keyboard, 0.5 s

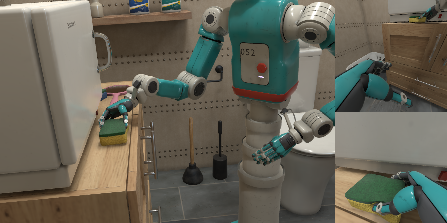R -162 328 760, -3 57 -82, -100 0 3, 48, tips 11 0 82, 14 56 82, 2 59 82, -8 57 80, -18 56 72. L 234 436 780, -63 62 46, 61 3 79, 63, tips 10 8 81, 14 -69 82, 3 -70 83, -8 -70 80, -19 -69 68. Camera 1154, -2 36 93, 100 6 0

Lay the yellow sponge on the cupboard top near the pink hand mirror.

R> d30 r32 w41 x14 thumb 0 -4 -1 index 0 2 0
